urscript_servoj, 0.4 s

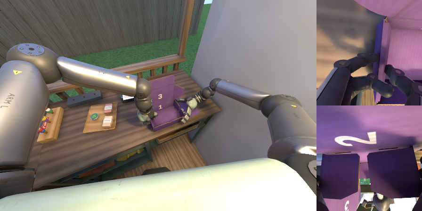R joints 62 50 -84 72 -58 47 -78, 521 -188 43, -15 85 -50, -98 -18 -1, 126, tips 0 -94 133, 23 91 135, 0 92 135, -23 92 134. L joints 100 11 -116 109 -66 -7 -69, 459 17 66, 14 1 -99, 25 -97 3, 0, tips 0 36 142, 23 7 140, 0 21 98, -23 7 138. Torso joints 759. Base. Head -7 53. Camera 129 -12 655, 59 -7 -80, -12 -99 0
servoj([1.0883, 0.8656, -1.4653, 1.2510, -1.0185, 0.8191, -1.3614]) # right
rq_move(0) # right
set_thumb([0.000, -0.094, 0.133]) # right
set_index([0.023, 0.091, 0.135]) # right
set_middle([0.000, 0.092, 0.135]) # right
set_ring([-0.023, 0.092, 0.134]) # right
servoj([1.7386, 0.1840, -2.0214, 1.9025, -1.1433, -0.1220, -1.1959]) # left
rq_move(255) # left
set_thumb([0.000, 0.036, 0.142]) # left
set_index([0.023, 0.007, 0.140]) # left
set_middle([0.000, 0.021, 0.098]) # left
set_ring([-0.023, 0.007, 0.138]) # left
set_torso([0.759])
set_base([0.000, 0.000, 0.0000])
set_head([-0.1252, 0.9250])

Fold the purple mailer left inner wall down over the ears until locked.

servoj([1.0904, 0.8631, -1.4668, 1.2493, -1.0200, 0.8188, -1.3617]) # right
set_thumb([0.000, -0.093, 0.133]) # right
set_index([0.023, 0.092, 0.134]) # right
set_middle([0.000, 0.093, 0.134]) # right
set_ring([-0.023, 0.093, 0.135]) # right
servoj([1.7377, 0.1253, -2.0347, 1.8514, -1.1997, -0.0778, -1.1764]) # left
set_thumb([0.000, 0.032, 0.141]) # left
set_index([0.023, 0.015, 0.134]) # left
set_middle([0.000, 0.022, 0.098]) # left
set_ring([-0.023, 0.016, 0.133]) # left
set_base([0.000, 0.000, 0.0003])
set_head([-0.1273, 0.9273])
